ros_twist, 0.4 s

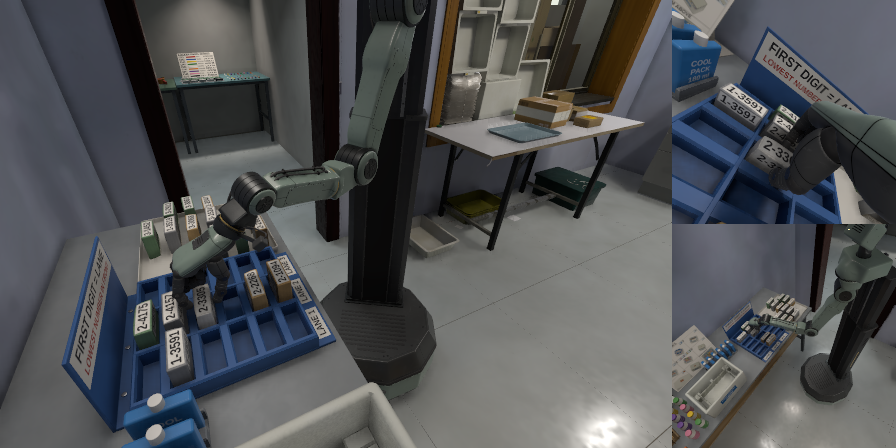R 588 -382 76, 6 -9 -99, 53 -84 11, 23, tips 20 27 149, 20 84 150, 9 54 75, -13 52 67. Base. Camera 1047 -25 587, -84 -12 -54, -13 99 -1

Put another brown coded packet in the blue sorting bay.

twist: {linear: {x: -0.001, y: 0.000, z: 0.036}, angular: {x: 0.00, y: 0.00, z: 0.00}}
gripper: {position: 0.024}
thumb: {thumb_x: 0.000, thumb_y: 0.000, thumb_z: 0.000}
index: {index_x: 0.000, index_y: 0.000, index_z: 0.000}
middle: {middle_x: 0.000, middle_y: 0.000, middle_z: 0.000}
ring: {ring_x: 0.000, ring_y: 0.000, ring_z: 0.000}
cmd_vel: {linear: {x: 0.000, y: 0.000}, angular: {z: 0.000}}
